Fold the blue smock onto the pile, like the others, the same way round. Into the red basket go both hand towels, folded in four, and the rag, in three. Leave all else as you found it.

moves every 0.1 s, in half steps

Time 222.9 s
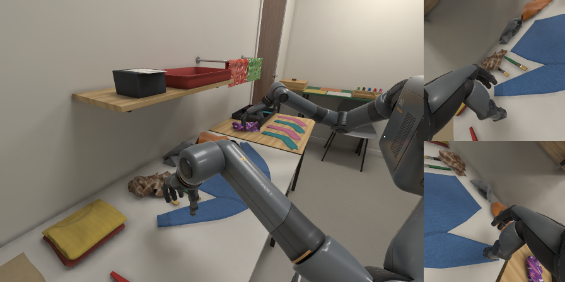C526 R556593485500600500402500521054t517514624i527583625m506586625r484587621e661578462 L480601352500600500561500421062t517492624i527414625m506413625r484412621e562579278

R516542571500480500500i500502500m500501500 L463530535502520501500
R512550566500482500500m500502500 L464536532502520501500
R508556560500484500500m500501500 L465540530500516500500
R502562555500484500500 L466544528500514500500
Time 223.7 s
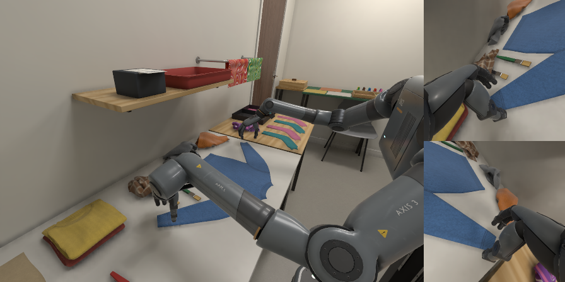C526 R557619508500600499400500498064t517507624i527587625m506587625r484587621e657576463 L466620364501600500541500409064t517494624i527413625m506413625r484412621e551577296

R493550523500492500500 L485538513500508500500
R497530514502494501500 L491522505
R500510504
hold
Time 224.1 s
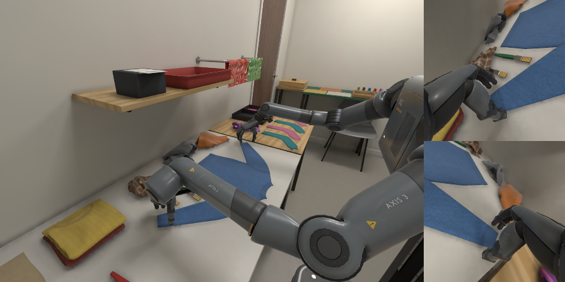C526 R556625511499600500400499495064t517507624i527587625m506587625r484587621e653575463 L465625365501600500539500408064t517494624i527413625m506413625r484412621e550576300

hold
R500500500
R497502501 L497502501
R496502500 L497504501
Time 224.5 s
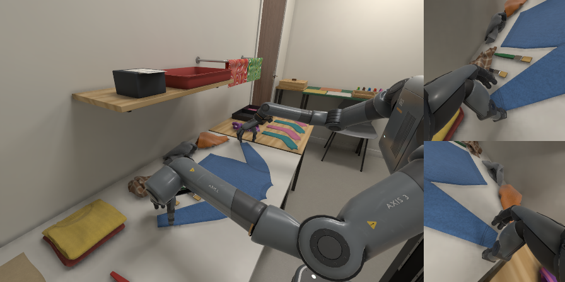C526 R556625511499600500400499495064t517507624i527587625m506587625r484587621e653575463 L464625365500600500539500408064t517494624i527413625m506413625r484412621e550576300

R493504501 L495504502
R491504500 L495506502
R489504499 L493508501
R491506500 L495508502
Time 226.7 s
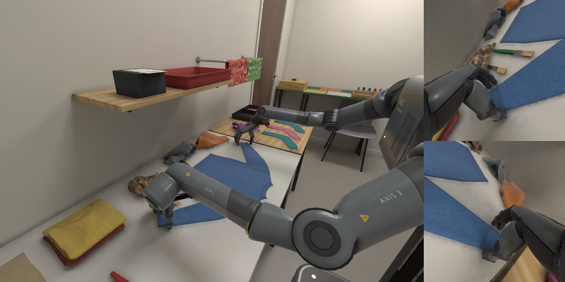C526 R552630511499600500400499495064t517507624i527587625m506587624r484587621e648575461 L462630366500600500539500408065t517494624i527413625m506413624r484412621e549576304

L500506500
R500508500 L500506500500500500500
R500508500499500497500
L498506499m500500501
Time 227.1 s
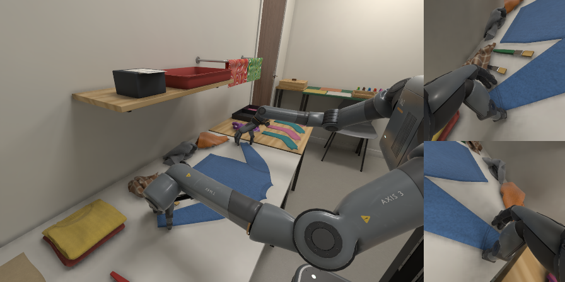C526 R552630511499600500400499495064t517507624i527587625m506587624r484587621e647575461 L462630366500600501539501408065t517494624i527413625m506412624r484412621e549576304

L500508500t500498500i500502500m500501500r500505500
L500508500t500493500i500504500m500503500r501506500
Lt500488500i499507500m500504500
Lr500503500
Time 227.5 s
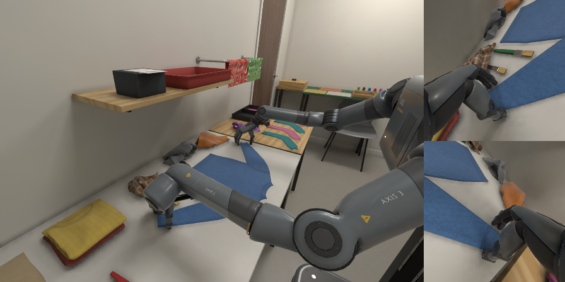C526 R552630511499600500400499495064t517507624i527587625m506587624r484587621e647575461 L462630366500600500539501408059t517491624i527416625m506414624r484418621e549576304

Lt500493500m500504500r500503500
Lt500498500m500503500r500505500
Lt500502499i500500499r500505500
Lm500502500r500504500
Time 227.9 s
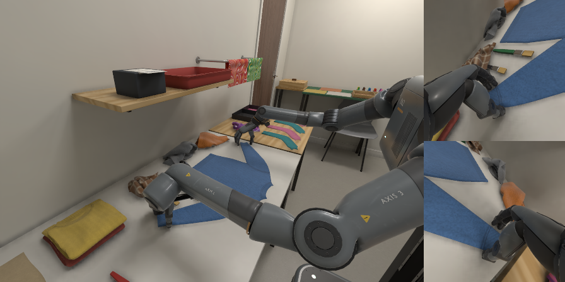C526 R552630511499600500400499495064t517507624i527587625m506587624r484587621e647575461 L462630366500600500539500408052t517487624i527419624m506418624r485423621e549576304

Rt500504500i500496500m500495501r500495500 Lt501491499i500506500m500504500r500503500
Rm500495501 Lt502476496i499514499m500508499
Ri500496500m500495500r500495500 Lt503461490i498522496m500513498
Rt500503500i500496500m500495500r500495500 Lt504462486i498524494m500515497r500504500
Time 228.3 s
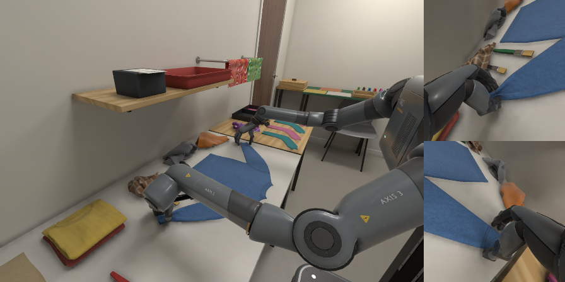C526 R552630511499600500400499495057t517510624i527583625m506585625r484582621e647575461 L462631366500600500539500408011t519459618i525436622m506428623r485425621e549576304

Rt500503500i500495500m500495500r500495500 Lt503473488i498520494m500514497r501508500
Rm500495500r500495500 L500504500t502485494i499515496m500512499r501510500
Rt500503500i500495500m500495500r500495500 Lt502485494i499516495m500509499r501509500
Rt500503500i500495500m500495500r500495500 L499506502t502483492i498518494m500509498r501507500
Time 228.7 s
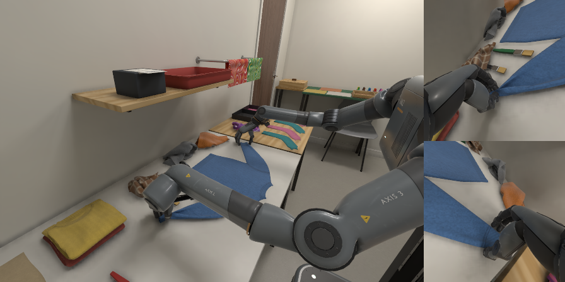C526 R552630511499600500400499495051t517513624i527581625m506579625r485576621e647575461 L462631365500600500539500408000t519454617i525438623m506438623r486436621e549576304

R502510501t500504500m500495500r500495500 L499508502t502481490i498520493m500510497r501507500
Rt500504500i500495500m500495500r500495500 Lt503480490m500510497
Rt500504500m500495500r500495500 Lt503479489i498521492m500511496r500504500
Rt500505500i500495500m500495500r500495500 Lt503478488i498522491m500511496r500503500
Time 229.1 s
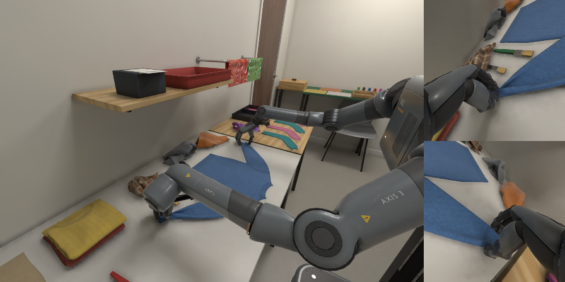C526 R552630511499600500400499495043t517516624i526579625m506572625r485570621e647575461 L462631365500600501539501408000t519454618i525439624m506440624r486442621e549576304

Rt500505500i499494500m500495500r500495500 Lt503477488m500512496
Rt500506500m500495500r500495500 L500508500i498523491r500502500
Rt500506500i499494500m500495500r500494500 Lt503476487i498523490m500512495r500502500
Rt500506500i499494500m500495500r500494500 L499508502i498524490m500513495r500502500
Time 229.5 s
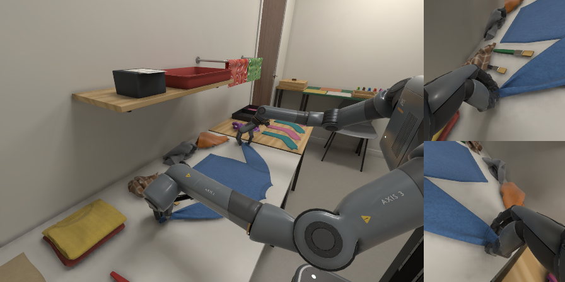C526 R552630511499600500400499495033t517521624i526575625m506566625r486563621e647575461 L462630365500600501539501408000t519454619i525439624m506440624r487445621e549576304

R502510501t500506500i499493500m500495500r501494500 Lt503475486i498525489m500513494r500502500
Rt500507499i499493499m500495500r501494500
Rt500507499i499492499m500495500r501494500 Lt503474486m500513494r500502500
Rt500506500i499493500m500495500r501494500 Li498525489
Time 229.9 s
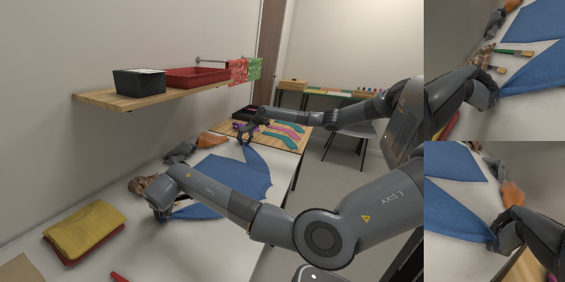C526 R553630511499600500400499495020t517528624i525568625m506560625r487556621e647575461 L462630366500600501539501408000t519454619i525439625m506441625r487447621e549576304

R500508500t500505500m500495500r501494500
Rt500505500i499494500m500494500r501494500 L499508502t503474485i498526489
Rt500506500i499493500m500494500r500494499
R502510501t500506500i499492500m500494500 Lm500514493
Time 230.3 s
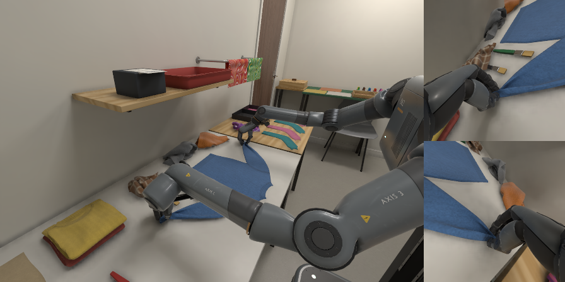C526 R552630511499600500400499495008t517534624i525563626m506554625r487548621e647575461 L462630366500600501539501408000t519454619i525439625m506441625r487447621e549576304

Rt500506499i499492499m500494499 L500506500t503473484i498526488
Rt500506500i499491499m500494500 Lr500501500
Rt500507499i499491499m500495499 L499508502
Rt500503499
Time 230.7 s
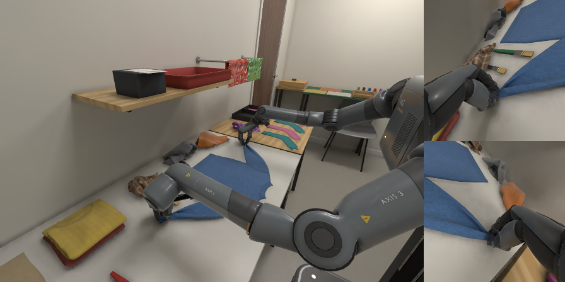C526 R552630511499600500400499495001t517535625i524555626m506551626r487547621e647575461 L462630366500600501539501408000t519454619i525439625m506441625r487448621e549576304

Rt500502499i499492499m500498499
Rt501513496i499493497m500495497
Rt503529489i499485493m500490495
Rt506543478i498478488m500486492
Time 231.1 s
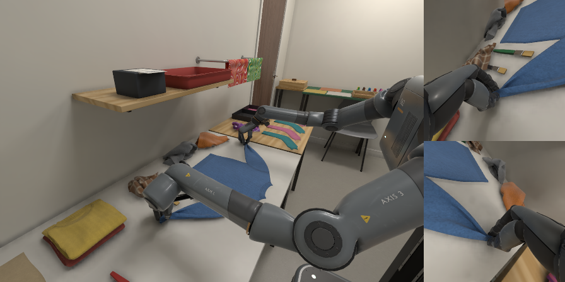C526 R552630511500600500400500495000t516535625i524551625m506550626r487547621e647575461 L462630366500600501539501408000t519454619i525439625m506441625r487448621e549576304

Rt507546475i498477487m500485492
Ri498477487
Rm500484491
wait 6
R500508500
hold
hold
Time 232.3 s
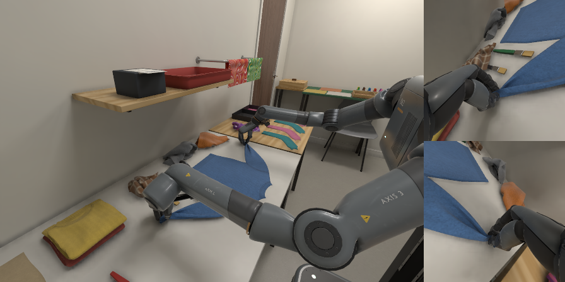C526 R553630511500600500400500495000t516537624i524551625m506551626r487547621e647575461 L462630366500600501539501408000t519454619i525439625m506441625r487448621e549576304

R500510500
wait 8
R499508502
hold
R500510500
hold
hold
hold
hold
hold
hold
L504494506
L509480513
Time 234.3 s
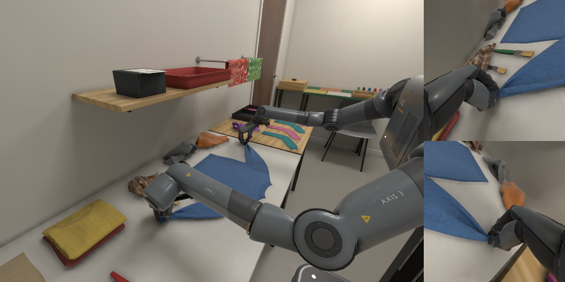C526 R552630511500600500400500495000t516537624i524551625m506551626r487547621e647575461 L463630366500600500539500408000t519454619i525439625m506441625r487448621e549576304

L512462521
L517450529
L522446533
L523448534501500503500
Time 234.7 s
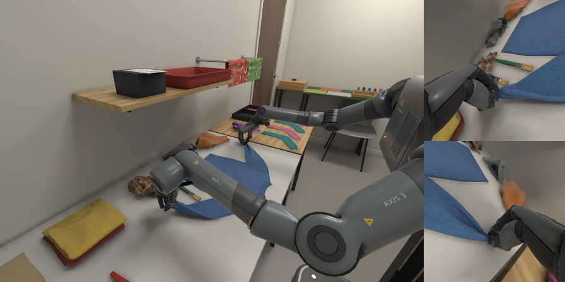C526 R552630511500600500400500495000t516537624i524551625m506551626r487547621e647575461 L466620371500600500539500408000t519454619i525439625m506441625r487448621e549576302

L524450537504500506500
L526452537504502506500
L528454538504502504500
L528456538504500506500
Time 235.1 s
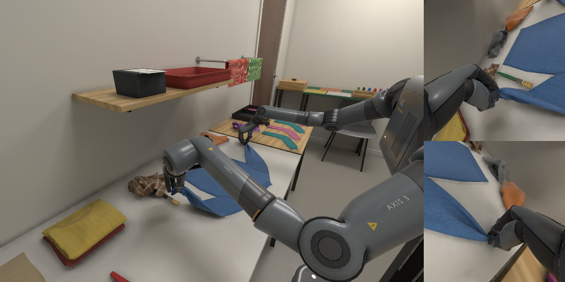C526 R552630511500600500400500495000t516537624i524551625m506551626r487547621e647575461 L472609379495600503538505408000t519454619i525439625m506441625r487448621e551577301

L529456541504500506500
L531456542504500506500
L530458544504500506500
L530460544504500506500
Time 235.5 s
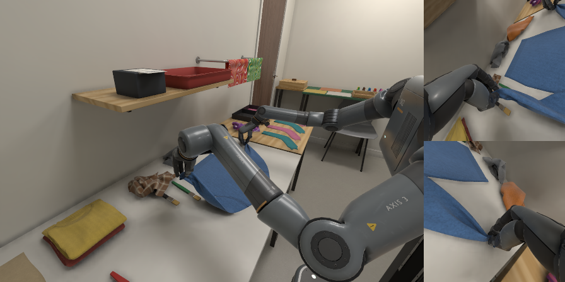C526 R552630511500600500400500495000t516537624i524551625m506551626r487547621e647575461 L479600387490599506538509408000t519454619i525439625m506441625r487448621e551578301

L527460545502500505500
L527460545499500506500
L528460547496500507500
L529462550495500506500
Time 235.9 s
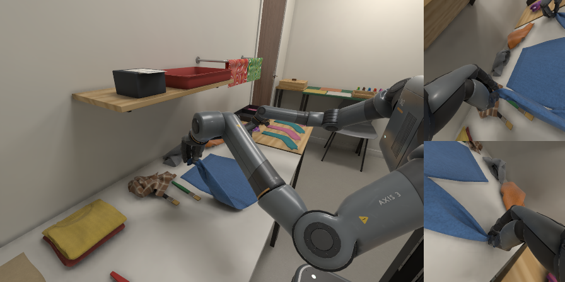C526 R552630511500600500400500495000t516537624i524551625m506551626r487547621e647575461 L485591397485599506538511408000t519454619i525439625m506441625r487448621e550578305

L527462549494500508500
L528462547494500508500
L530464548494500508500
L529466550495500506500
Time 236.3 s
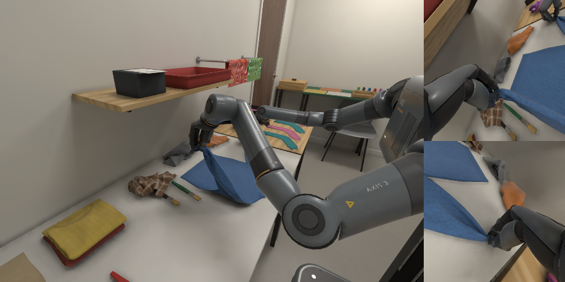C526 R552630511500600500400500495000t516537624i524551625m506551626r487547621e647575461 L491582407479598501538509408000t519454619i525439625m506441625r487448621e548575313

L531466551495500506500
L529468550494498508500
L523474540
L516482530498500504500
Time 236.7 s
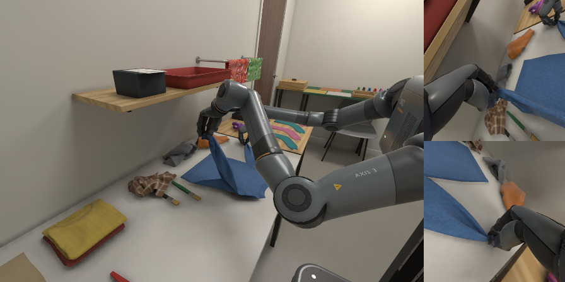C526 R552630511500600500400500495000t516537624i524551625m506551626r487547621e647575461 L497575417474597497538508408000t519454619i525439625m506441625r487448621e546571321

L508492515
hold
hold
hold
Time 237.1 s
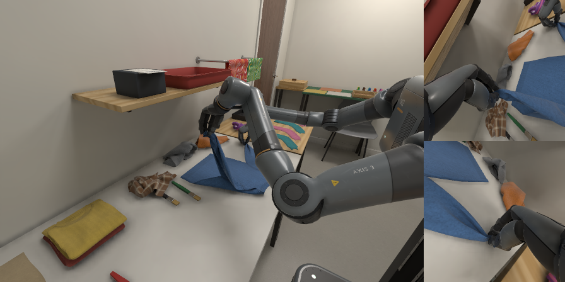C526 R552630511500600500400500495000t516537624i524551625m506551626r487547621e647575461 L498574418474596497538508408000t519454619i525439625m506441625r487448621e546571323

hold
L498502504
hold
hold
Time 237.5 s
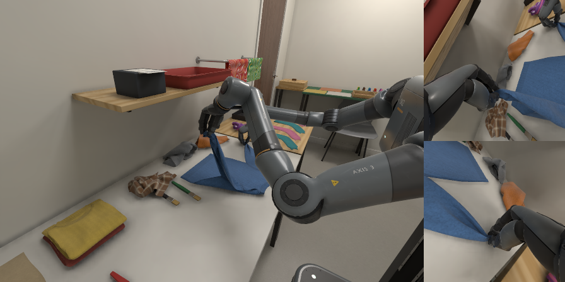C526 R552630511500600500400500495000t516537624i524551625m506551626r487547621e647575461 L498574418474596497538508408000t519454619i525439625m506441625r487448621e546571323

hold
hold
hold
hold
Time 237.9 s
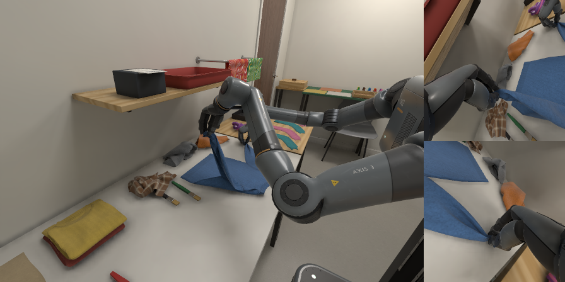C526 R552630511500600500400500495000t516537624i524551625m506551626r487547621e647575461 L498574419474596497538508408000t519454619i525439625m506441625r487448621e546571323

hold
hold
hold
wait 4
L508508511497500501500
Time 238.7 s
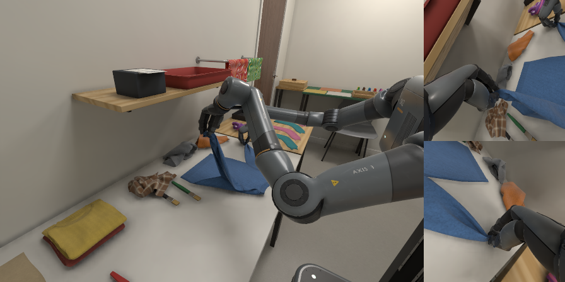C526 R552630511500600500400500495000t516537624i524551625m506551626r487547621e647575461 L498574419474596497538508408000t518454619i525439625m506441625r487448621e546571323

L519516520496500500500
L531524531494500499500
L539528539495498497500
L543532544495498497500
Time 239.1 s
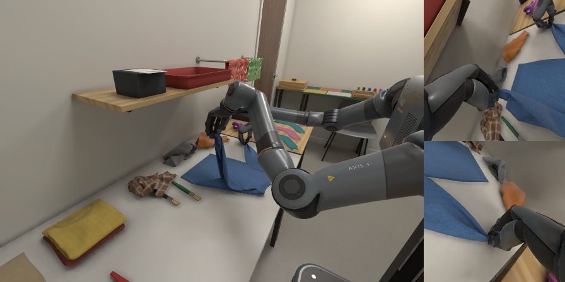C526 R552630511500600500400500495000t516537624i524551625m506551626r487547621e647575461 L506579425475596493539504408000t518454619i525439625m506441625r487448621e547571327

L543534544494500499500
L541536543492500498500
L540536542493498496500
L539536544495498497500
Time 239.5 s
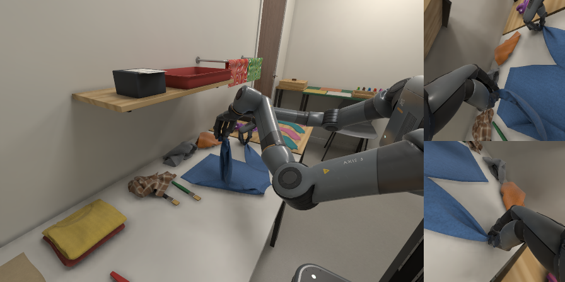C526 R552630511500600500400500495000t516537624i524551625m506551626r487547621e647575461 L515587434476596488539498408000t518454619i525439625m506441625r487448621e550572335

L539538544495500497500
L536540545495500497500
L532540545495500497500
L531540546497500496500e513492533
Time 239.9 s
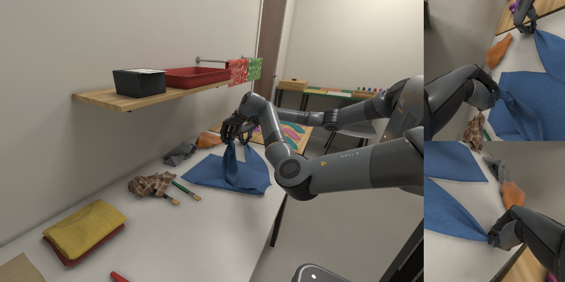C526 R552630511500600500400500495000t516537624i524551625m506551626r487547621e647575461 L523595443478596484539493408000t518454619i525439625m506441625r487448621e554572343

L531542546500500496500e503482526
L529542545500500496500e495472524
L528544543500500496500e502478528
L526544542501498494500
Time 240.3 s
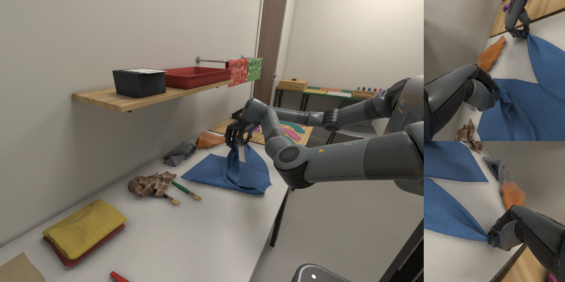C526 R552630511500600500400500495000t516537624i524551625m506551626r487547621e647575461 L529604453482597483539492408000t518454619i525439625m506441625r487448621e555568349

L528546543501500494500
L527544545500500496500
L528546543500500496500
L526548542501500494500
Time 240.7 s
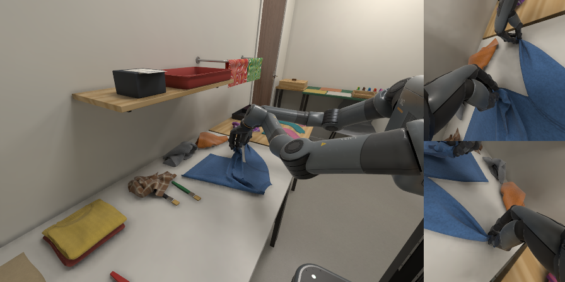C526 R552630511500600500400500495000t516537624i524551625m506551626r487547621e647575461 L535614462486597483539490409000t519454619i525439625m506441625r487448621e562567357

L524546541501500494500e532484540
L520538532500500496500e520478537
L513528524e512478526
hold
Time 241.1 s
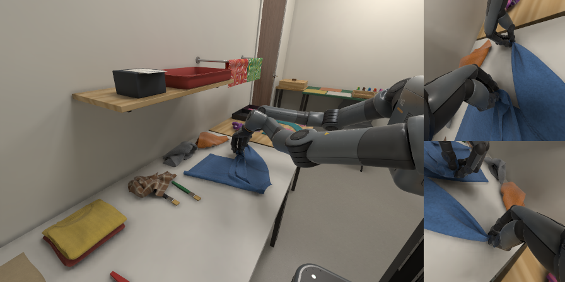C526 R552630511500600500400500495000t516537624i524551625m506551626r487547621e647575461 L539622468488598483539488409000t519454619i525439625m506441625r487448621e567563365

L500504504
hold
hold
hold
hold
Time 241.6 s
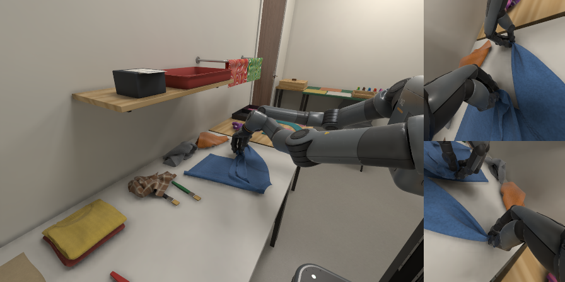C526 R552630511500600500400500495000t516537624i524551625m506551626r487547621e647575461 L539621468488598483539489409000t519454619i525439625m506441625r487448621e567563365

L489498499501502498500
L477492497502506496500e484490497
L462486495502510496500e474480494
L452484494503512495500e473476491
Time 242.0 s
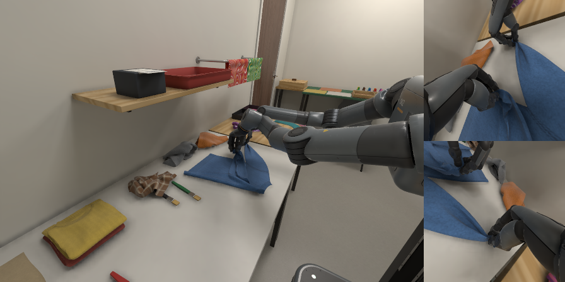C526 R552630511500600500400500495000t516537624i524551625m506551626r487547621e647575461 L534619467489598485534489407000t519454619i525439625m506441625r487448621e564560364

L446486491503512495500
L444488490503514495500
L444492490505516494500
L445496489505516494500
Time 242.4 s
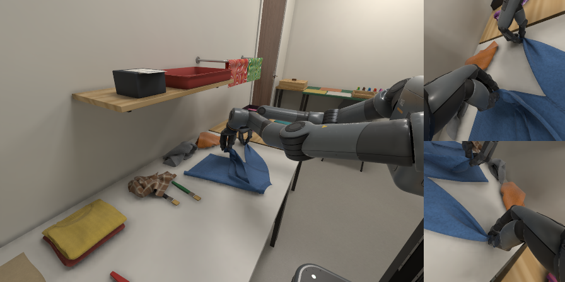C526 R552630511500600500400500495000t516537624i524551625m506551626r487547621e647575461 L522617465492599489523491403000t519454619i525439625m506441625r487448621e561556363

L444502490505516494500
L450504493505516494500
L469504496504512496500e523452534
L487500498e502468510
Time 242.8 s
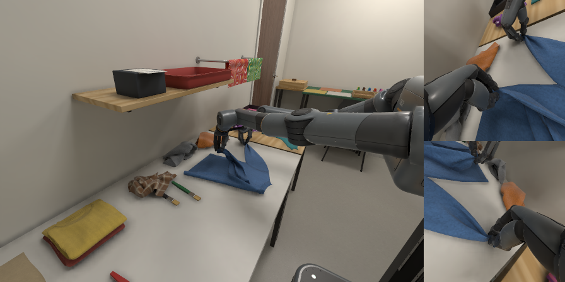C526 R552630511500600500400500495000t516537624i524551625m506551626r487547621e647575461 L514617464495600493513494401000t519454619i525439625m506441625r487448621e565549370

Le496486498
hold
hold
hold
